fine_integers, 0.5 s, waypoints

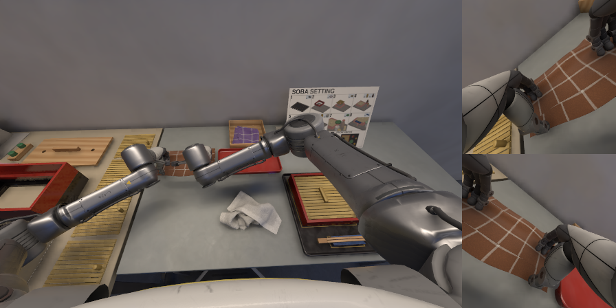R 583 102 837, 2 -3 -100, 100 -3 2, 57, tips 13 15 134, 25 87 136, 7 88 135, -11 88 131. L 585 286 836, 0 5 -100, -100 -3 -1, 57, tips 13 -15 134, 24 -87 135, 7 -88 136, -11 -88 131. Base. Head -3 50. Camera 132 -2 1453, 64 -3 -77, -5 -100 0
58257,10168,83660,22325,21650,-100,5669,1264,1451,13431,2521,8707,13565,653,8772,13546,-1142,8803,13115,58540,28552,83648,-22314,21554,493,5660,1265,-1458,13422,2447,-8706,13533,669,-8768,13559,-1127,-8806,13096,0,0,0,-513,8730

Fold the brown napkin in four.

58219,10158,83059,22330,21637,-105,5521,1290,1534,13441,2508,8510,13557,649,8563,13539,-1142,8603,13115,58509,28565,83421,-22336,21573,542,5445,1265,-1654,13422,2455,-8636,13543,668,-8559,13553,-1127,-8606,13096,19,-11,0,-497,8729
